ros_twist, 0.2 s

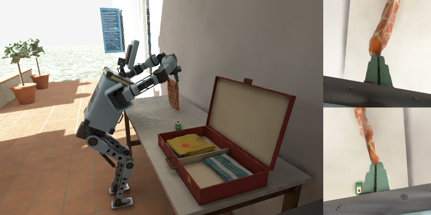R 606 -43 1129, 27 0 -96, 96 0 27, 2. L 604 216 1127, 26 1 -96, -96 -1 -26, 2. Base. Camera -104 -1738 1480, 30 90 -31, 95 -32 -3

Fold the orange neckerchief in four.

right_twist: {linear: {x: 0.000, y: 0.000, z: 0.000}, angular: {x: 0.00, y: 0.00, z: 0.00}}
right_gripper: {position: 0.001}
left_twist: {linear: {x: 0.000, y: 0.000, z: 0.000}, angular: {x: 0.00, y: 0.00, z: 0.00}}
left_gripper: {position: 0.000}
cmd_vel: {linear: {x: 0.000, y: 0.000}, angular: {z: 0.00}}
